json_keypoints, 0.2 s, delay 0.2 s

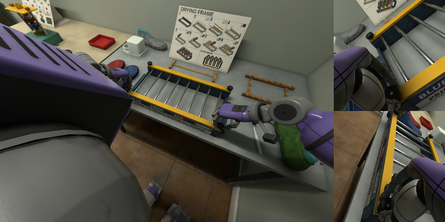R 433 18 90, 0 -1 -100, -3 100 -1, 19, tips 14 27 125, 24 60 126, 6 62 126, -10 40 61. L 314 475 90, -1 0 -100, -98 -21 1, 19, tips 15 -28 124, 24 -62 126, 6 -61 125, -10 -40 60. Base. Head 40 57. Camera 123 45 541, 41 35 -84, 65 -76 0
{"right": {"points": [432.6, 18.7, 210.4, 433.2, -1.2, 90.5, 432.2, 37.4, 90.3], "thumb": [14.4, 27.5, 124.7], "index": [24.3, 60.5, 125.9], "middle": [5.7, 61.9, 125.6], "ring": [-9.8, 40.3, 60.8]}, "left": {"points": [314.9, 474.4, 210.0, 295.1, 470.5, 90.1, 333.2, 478.7, 89.9], "thumb": [15.0, -27.8, 124.2], "index": [24.1, -62.2, 126.0], "middle": [6.2, -61.2, 125.5], "ring": [-9.8, -40.2, 60.1]}, "base": [0.0, 0.0, 0.000], "head": [0.701, 1.001]}

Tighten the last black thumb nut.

{"right": {"points": [432.1, 17.9, 210.0, 424.8, 7.8, 90.0, 438.3, 27.4, 89.9], "thumb": [16.2, 40.9, 121.5], "index": [22.0, 52.7, 122.9], "middle": [5.5, 53.4, 122.3], "ring": [-9.8, 40.9, 57.5]}, "left": {"points": [312.9, 474.0, 210.0, 300.3, 478.6, 90.1, 323.1, 469.7, 89.9], "thumb": [15.9, -39.9, 121.2], "index": [22.4, -52.3, 123.0], "middle": [6.1, -54.2, 122.5], "ring": [-9.8, -41.4, 56.7]}, "base": [-0.1, 0.0, 0.000]}
